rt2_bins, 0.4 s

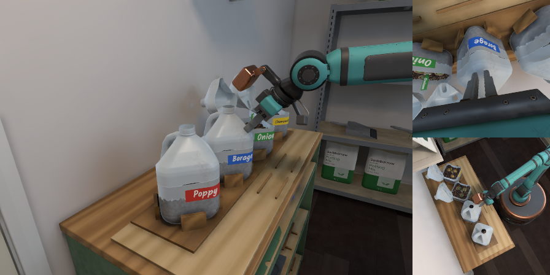R 586 245 198, 62 21 -75, -32 95 0, 14. Camera 124 787 436, 73 -59 -36, -64 -77 -2

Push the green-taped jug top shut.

0 152 113 145 128 128 128 223
